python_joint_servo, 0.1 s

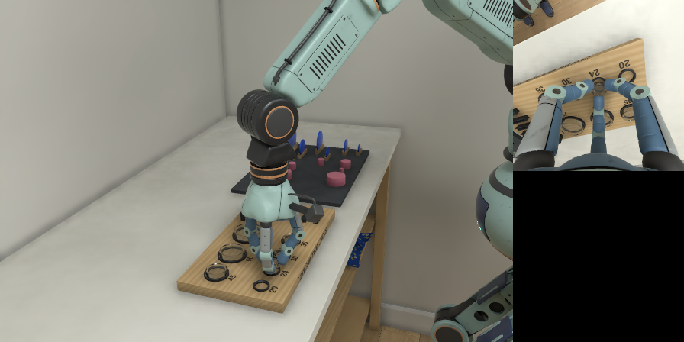R joints -45 45 83 -9 47 11, 389 416 44, 0 0 -100, 77 64 0, 19, tips 0 -17 147, 16 9 147, -15 9 147. Torso joints 256. Base. Camera 122 1093 504, 36 -85 -38, -93 -38 -4
arm.servo_j([-0.788, 0.781, 1.441, -0.152, 0.819, 0.187])
arm.gripper.move(0.019)
arm.move_thumb(0.000, -0.017, 0.147)
arm.move_index(0.016, 0.009, 0.147)
arm.move_middle(-0.015, 0.009, 0.147)
torso.move(0.256)
base.move(0.000, 0.000, 0.000)

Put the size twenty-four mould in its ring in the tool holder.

arm.servo_j([-0.787, 0.788, 1.441, -0.153, 0.811, 0.188])
arm.gripper.move(0.004)
arm.move_thumb(0.000, -0.013, 0.146)
arm.move_index(0.012, 0.007, 0.145)
arm.move_middle(-0.011, 0.007, 0.144)
